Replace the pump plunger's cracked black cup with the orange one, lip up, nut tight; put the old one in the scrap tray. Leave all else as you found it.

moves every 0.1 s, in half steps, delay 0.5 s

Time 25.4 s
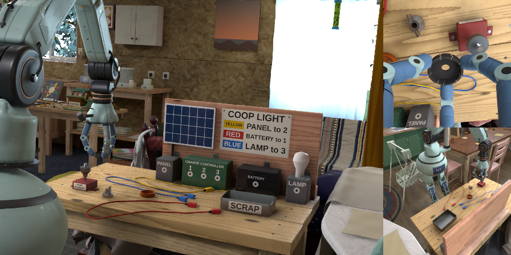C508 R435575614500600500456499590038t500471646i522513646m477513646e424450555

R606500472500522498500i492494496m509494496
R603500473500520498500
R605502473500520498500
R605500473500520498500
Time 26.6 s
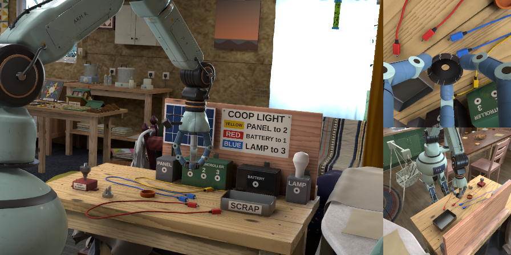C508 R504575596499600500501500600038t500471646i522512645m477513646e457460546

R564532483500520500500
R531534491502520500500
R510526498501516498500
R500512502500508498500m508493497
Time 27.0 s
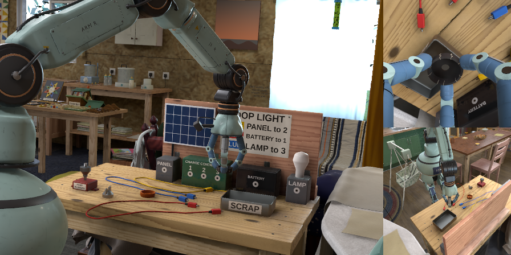C508 R527575590500600500517500598038t500471646i522512645m477513646e468470543

hold
hold
hold
R507510504
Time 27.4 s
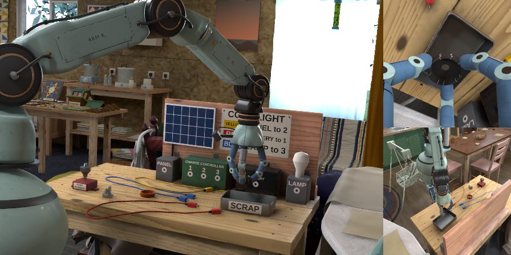C508 R536582587500600500531500595038t500471646i522512645m477513646e474479542

R515522511
R523540519
R526554523
R516560515
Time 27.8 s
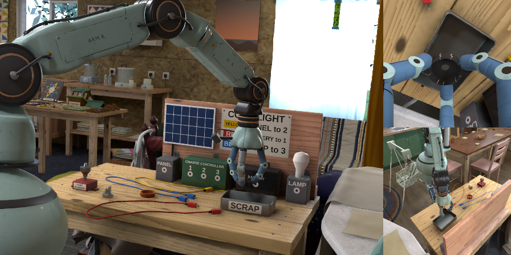C508 R535582588500600500532500595038t500471646i522512645m477513646e474479542

R505554505t500509497i493494497m509493496
R500540500
R500526500
hold
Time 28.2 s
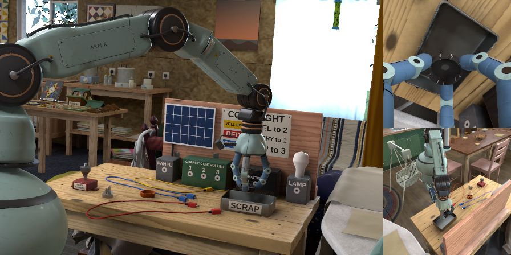C508 R540590591500600499532501595038t500471646i522512645m477513646e477491545

hold
R500500500
hold
Rt500507498i495496498m506495497
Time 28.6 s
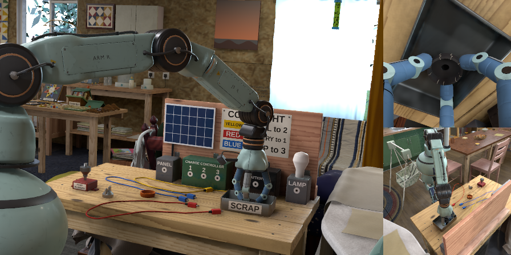C508 R540599592500600500532500595038t500471646i522512645m477513646e478498545

R500498500t500502499i498499499m502498499
R500494500t500499500i501501500m499501500
R500484500t500497500i503501500m497502500
R500470500t500497500i503501500
R498446500i502501500
R490428500t500499500i502502500m497501500
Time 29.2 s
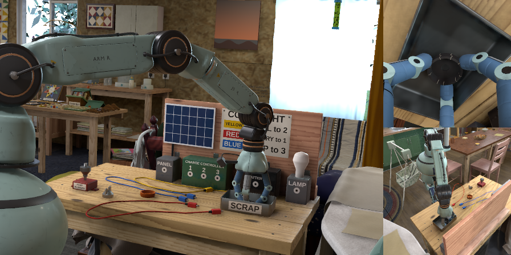C508 R541600592500600500532500595038t500471646i523512645m477513646e478498545

R467430508500510500500i502502501m498502500
R438446517500520500500i502502501
R415470525500528500500
R401490526500534500500i501501500
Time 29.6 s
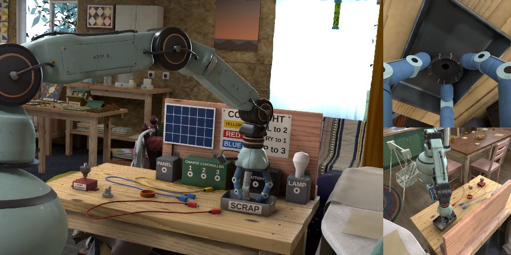C508 R541595592500600500532500595045t500467647i525513646m474514646e478493545

R397500527500538500500
R399500526500538502500
R399498526500536502500
R399498526500536502500
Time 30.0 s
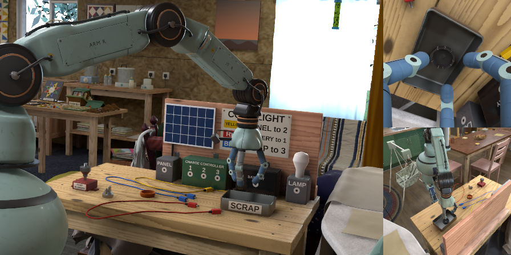C508 R531582594501600500541500591049t500467647i527516646m472516646e470477546

R397500527500538500500
R397500527500538500500
R397500527500538502500
R399500526500536502500
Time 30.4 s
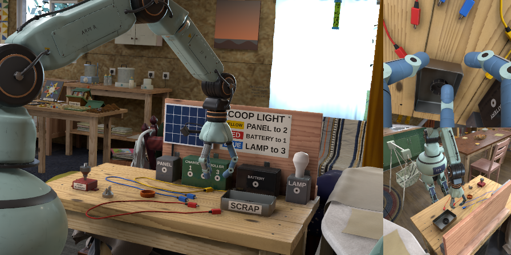C508 R509581600500600500564500576049t500467647i528516646m472516646e459467550

R399500526500538502500
R409502524500538500500
R438510517500536500500
R465516510500534502500
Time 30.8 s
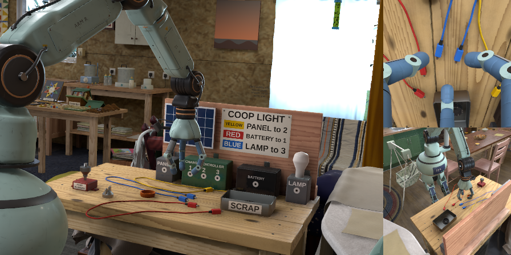C508 R487581606501600500583499556049t500467647i528516646m472516646e448460553

R486514503500522502500
hold
hold
R502500500500500500500
